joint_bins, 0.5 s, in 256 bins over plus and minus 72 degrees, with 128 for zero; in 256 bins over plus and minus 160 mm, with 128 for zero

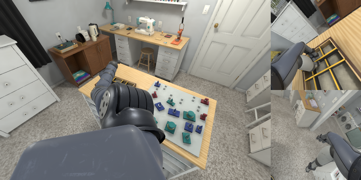R joints 103 39 -74 116 -107 98 -106, 496 -113 1293, 0 0 -100, 100 0 0, 96, tips 15 -12 123, 21 106 124, 4 106 125, -13 107 122, -28 104 102. L joints -31 43 71 53 5 -73 74, -49 849 907, -4 3 -100, 78 -63 -4, 0, tips 15 -38 124, 24 -53 125, 6 -53 126, -10 -41 59, -21 -41 54. Torso joints 828. Base. Head 79 46. Camera 65 79 1540, 13 68 -72, 98 -19 0

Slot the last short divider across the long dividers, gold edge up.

128 128 128 128 128 128 128 255 128 128 128 128 128 128 128 128 128 128 128 128 128 128 128 130 128 126 124 127 131 129 0 128 128 128 128 128 128 128 128 128 128 128 128 128 128 128 128 128 128 128 128 128
